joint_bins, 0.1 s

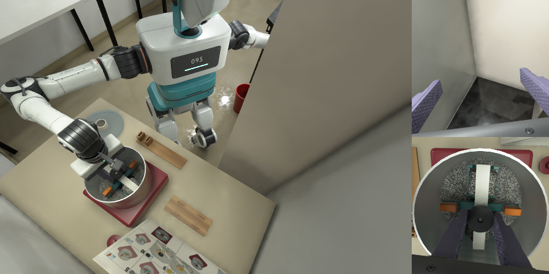R joints 117 80 -100 110 -80 104 7, 374 -411 971, -1 0 -100, 41 -91 -1, 41. L joints -5 66 61 119 -74 91 -5, 393 392 1137, 72 -46 -52, -50 -86 6, 128. Torso joints 301. Base. Camera 682 -284 1627, -40 29 -87, 46 89 8

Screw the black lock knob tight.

126 128 130 127 128 129 169 74 128 128 128 128 128 128 128 255 128 128 128 128
